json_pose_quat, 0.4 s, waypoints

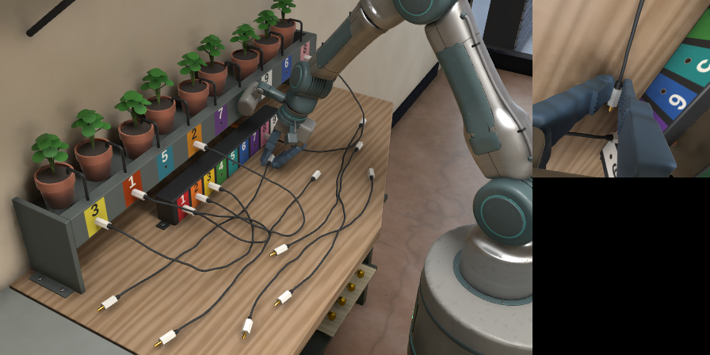R 610 -120 13, 38 10 -92, 89 24 39, 11. Base. Camera -8 1009 886, 39 -71 -58, -87 -49 1
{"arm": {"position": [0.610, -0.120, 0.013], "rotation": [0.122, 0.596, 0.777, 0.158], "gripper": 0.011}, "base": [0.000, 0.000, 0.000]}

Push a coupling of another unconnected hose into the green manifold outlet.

{"arm": {"position": [0.608, -0.118, 0.018], "rotation": [0.118, 0.597, 0.778, 0.158], "gripper": 0.000}}
